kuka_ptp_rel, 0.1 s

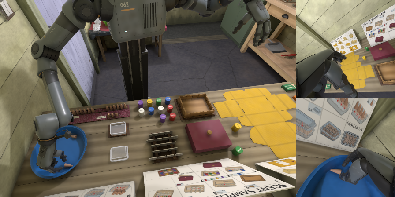R joints -6 58 -18 89 25 -45 67, 499 -529 862, 3 11 -99, 77 -64 -5, 10, tips 17 28 124, 25 64 125, 6 44 74, -13 40 66. L joints -25 60 57 126 -107 92 -167, 371 420 1226, 1 0 -100, -98 -17 -1, 96, tips 17 13 122, 29 -106 123, 6 -107 125, -18 -107 121. Torso joints 789. Base. Camera 796 -207 1551, -59 21 -78, 35 94 -1

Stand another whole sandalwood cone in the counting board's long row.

R: PTP_REL {A1 0.38, A2 -0.52, A3 -0.35, A4 -0.89, A5 -0.30, A6 0.46, A7 -0.14}
R: GRIP(9.8)
L: PTP_REL {A1 0.04, A2 0.07, A3 -0.06, A4 -0.01, A5 -0.01, A6 0.00, A7 0.06}
